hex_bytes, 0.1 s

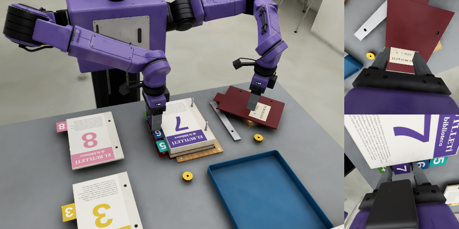R -22 672 697, 0 100 0, 33 0 -94, 58. L 325 651 792, 0 100 1, 43 0 90, 64. Base. Camera 726, 4 68 73, 100 -6 0

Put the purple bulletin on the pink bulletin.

800800800800800800CE1800800800800800800513800800800
